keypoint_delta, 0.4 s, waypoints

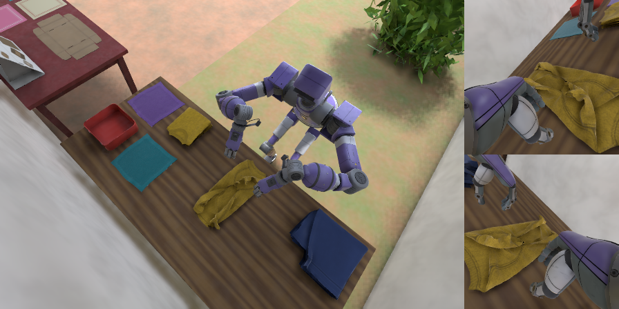R 76 1064 546, 0 100 0, -38 1 -92, 44, tips 15 18 124, 21 76 126, 4 76 125, -13 77 122. L 214 1090 360, 1 100 1, 94 -1 33, 44, tips 15 -17 124, 21 -76 125, 4 -76 126, -12 -77 121. Base. Camera 1196, 5 89 44, 100 -6 0

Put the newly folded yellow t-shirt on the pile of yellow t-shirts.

R567573506502501497496501500t500500500i500500499m500501500r500501500 L530547570504500495493499502t500500500r500500500 B500500500
